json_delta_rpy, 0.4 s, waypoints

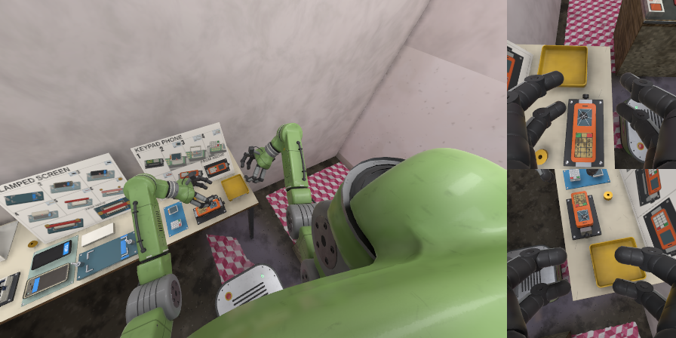R 485 -190 215, 12 67 -73, 98 -18 -1, 43, tips 18 -30 131, 18 29 130, -18 29 130, -18 -30 131. L 482 -19 193, 0 -71 -71, -100 0 0, 57, tips 18 37 146, 18 -37 147, -18 -37 147, -18 37 147. Base. Camera 99 -34 828, 52 -26 -81, -45 -89 0

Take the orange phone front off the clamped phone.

{"right": {"position": {"x": -0.1, "y": 0.3, "z": -102.2}, "rotation": {"roll": 0.0, "pitch": -0.1, "yaw": 0.0}, "thumb": {"thumb_x": 0.0, "thumb_y": 0.2, "thumb_z": 0.2}, "index": {"index_x": 0.0, "index_y": -0.2, "index_z": 0.4}, "middle": {"middle_x": 0.0, "middle_y": -0.2, "middle_z": 0.4}, "ring": {"ring_x": 0.0, "ring_y": -0.3, "ring_z": 0.1}}, "left": {"position": {"x": 3.8, "y": 8.2, "z": -105.9}, "rotation": {"roll": 0.0, "pitch": -0.1, "yaw": 0.0}, "grip": 0.46, "thumb": {"thumb_x": 0.0, "thumb_y": 0.2, "thumb_z": 0.0}, "index": {"index_x": 0.0, "index_y": -0.7, "index_z": 0.1}, "middle": {"middle_x": 0.0, "middle_y": -0.7, "middle_z": 0.1}, "ring": {"ring_x": 0.0, "ring_y": 0.7, "ring_z": 0.1}}, "base": {"forward": -0.1, "left": 0.2, "turn_left": 0.0}}
